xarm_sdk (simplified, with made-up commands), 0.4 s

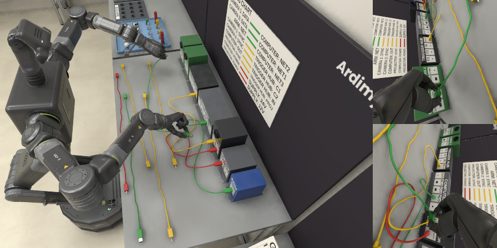R 571 -237 976, 58 -39 -71, 55 84 -1, 4, tips 16 33 124, 16 59 125, 6 45 63, -10 43 56, -22 41 51. L 574 326 975, 59 38 -71, -53 85 1, 3, tips 15 -34 124, 16 -60 125, 7 -45 63, -11 -43 56, -22 -42 51. Base. Camera 431 -819 1777, 15 61 -78, 97 -23 0
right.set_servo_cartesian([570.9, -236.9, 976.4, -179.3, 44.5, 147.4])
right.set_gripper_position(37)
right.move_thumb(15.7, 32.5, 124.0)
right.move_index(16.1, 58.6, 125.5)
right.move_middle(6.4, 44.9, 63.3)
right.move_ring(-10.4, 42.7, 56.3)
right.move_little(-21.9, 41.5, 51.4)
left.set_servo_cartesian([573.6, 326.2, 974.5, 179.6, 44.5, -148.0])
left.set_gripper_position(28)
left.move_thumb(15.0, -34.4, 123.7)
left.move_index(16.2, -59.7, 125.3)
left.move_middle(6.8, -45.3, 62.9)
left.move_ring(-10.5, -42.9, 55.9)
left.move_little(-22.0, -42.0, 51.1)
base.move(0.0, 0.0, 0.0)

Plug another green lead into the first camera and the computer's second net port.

right.set_servo_cartesian([607.3, -160.1, 962.8, -180.2, 44.7, 164.9])
right.set_gripper_position(0)
right.move_thumb(17.8, 49.6, 118.0)
right.move_index(18.2, 42.5, 119.4)
right.move_middle(6.4, 44.9, 63.1)
right.move_ring(-10.7, 42.1, 56.8)
right.move_little(-21.4, 41.0, 51.7)
left.set_servo_cartesian([610.4, 366.5, 961.6, 180.0, 45.0, -165.4])
left.set_gripper_position(0)
left.move_thumb(17.0, -48.7, 118.9)
left.move_index(18.2, -44.4, 119.4)
left.move_middle(6.8, -45.3, 62.8)
left.move_ring(-10.7, -43.1, 55.7)
left.move_little(-21.6, -42.0, 51.0)
